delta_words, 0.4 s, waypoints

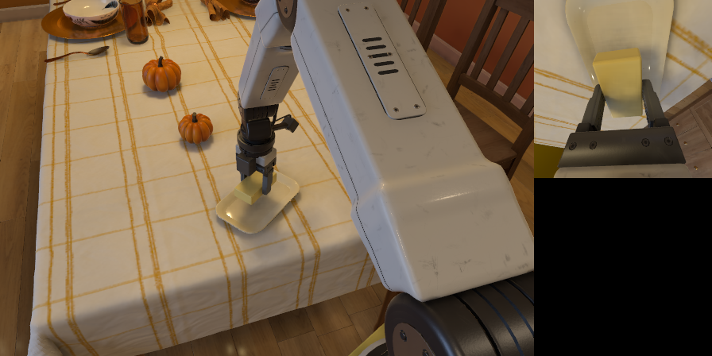R -10 594 609, 0 100 0, 81 0 -59, 44. Camera 658, 2 69 72, 100 -2 0

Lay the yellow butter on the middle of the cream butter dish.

R right 6 down 16 away 1 cw 1 close 2
